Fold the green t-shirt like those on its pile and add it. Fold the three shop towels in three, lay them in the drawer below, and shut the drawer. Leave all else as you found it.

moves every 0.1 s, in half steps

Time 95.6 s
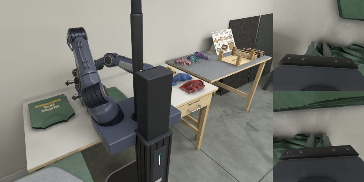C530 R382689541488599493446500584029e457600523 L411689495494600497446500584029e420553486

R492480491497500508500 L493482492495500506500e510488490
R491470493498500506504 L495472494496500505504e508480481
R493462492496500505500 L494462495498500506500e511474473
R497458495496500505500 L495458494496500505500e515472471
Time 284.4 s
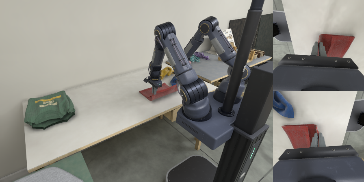C530 R582673567491599504554509416004e609550524 L530673533500600510446491584005e537550483

R474480543497500498500 L476480544495500496500
R472486546494500495500 L472486546494500495500
R472490549492500494500 L470490548494500495500
R472494549491500495500 L470494548492500494500
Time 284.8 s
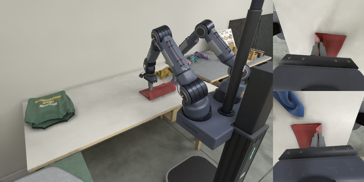C530 R575670578495600499554502416004e605555528 L523670544504600505446498584005e533555486

R472502549491500495500 L472500549491500495500
R472510546491500495500 L473510547491500495500
R473518545491500495500 L473518545491500495500
R475524542491500495500 L472526542491500493500
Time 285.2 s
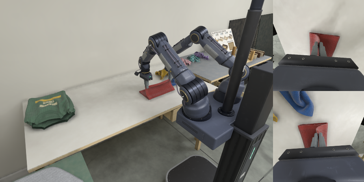C530 R568673588499600492554494416004e601566536 L516673554508600497446507584005e530565494

R480528535491500495500 L479528537492500494500
R483528528492500494500 L483528528492500497500
R487528523494500495500 L487528523494500498500
R488530519495500496500 L487530520495500496500
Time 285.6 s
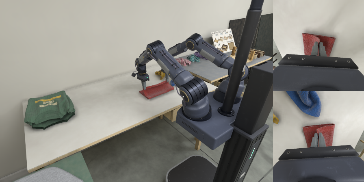C530 R565679594503599486554487417004e598579543 L512679561512599492446513583005e528578502

R491530515496500499500 L489530517497500498500
R492530514496500499500 L493530512497500498500
R496526512497502498500 L495528509497500498500
R497524508497502498500 L497526508
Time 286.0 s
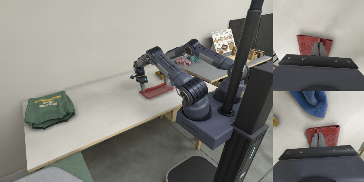C530 R563686597505599483553484417004e597589548 L510686564514598489447517583005e527589506

R499514502 L498514503
L500502500499500502500
L501498498
L502498497500500500500
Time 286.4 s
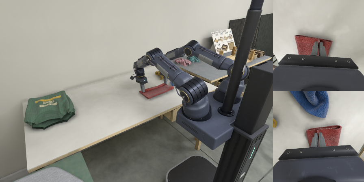C530 R562687598504598483553483417004e597592549 L510687564513598488447517583005e527591507

R501498498498500499500
hold
hold
L501498498
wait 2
R504498498
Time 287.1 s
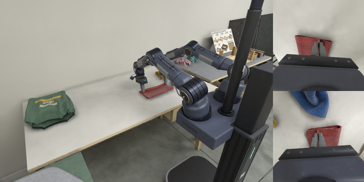C530 R562687598505598482553483417004e597592549 L510687564514598489447517583005e527591507

hold
hold
hold
R500498500500500500510 L499498502500500500507
R498498503500500500518 L496498505500500500517
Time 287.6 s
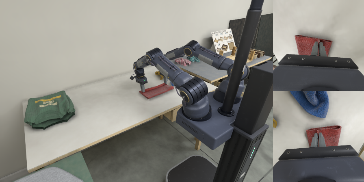C530 R562687598505598483553483417004e597592549 L510687565514598489447517583005e527591507

R498498506 L496500505
R498500506500500500524 L498500506500500500525
R498500506 L498500506
R495500506 L497500508500500500516
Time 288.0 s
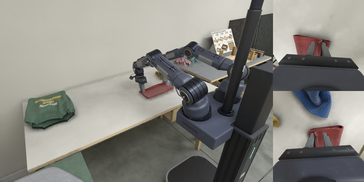C530 R561687600505598483553483417030e597595550 L509688566514598489447517583030e527594508

R494500511502500501500 L494498511502500501500
R492500514505500504500 L492498514505500504500
R491498515508500503500 L491498515506500505500
R489498517508500503503 L489498517508500503500
